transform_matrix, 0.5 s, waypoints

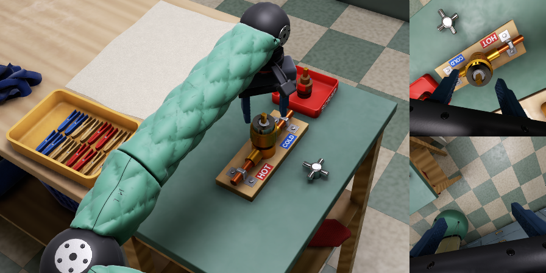R 674 -586 295, 0 0 -100, 0 -100 0, 110. L 733 -41 132, -1 0 -100, 46 89 0, 62. Base. Camera 125 490 943, 58 -36 -73, -60 -80 -8
right matrix: 1.000 0.000 -0.002 0.674 0.000 -1.000 0.002 -0.586 -0.002 -0.002 -1.000 0.295; gripper: 0.110
left matrix: -0.890 0.456 -0.005 0.733 0.456 0.890 -0.001 -0.041 0.004 -0.004 -1.000 0.132; gripper: 0.062
base: 0.000 0.000 0.000

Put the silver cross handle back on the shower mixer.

right matrix: 1.000 0.001 -0.001 0.674 0.001 -1.000 0.000 -0.586 -0.001 0.000 -1.000 0.295
left matrix: -0.890 0.457 0.000 0.653 0.457 0.890 0.004 -0.075 0.002 0.004 -1.000 0.128
